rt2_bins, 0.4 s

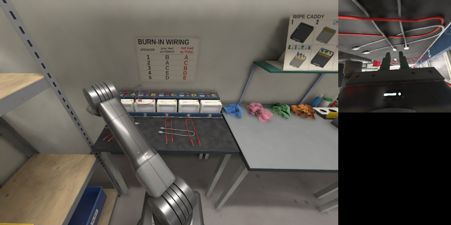R 533 302 39, -12 -71 -69, 99 -17 0, 23. Base. Head 3 38. Camera -82 7 623, 79 4 -62, 5 -100 0

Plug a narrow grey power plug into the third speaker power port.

0 124 113 111 129 129 135 201 128 128 128 128 128
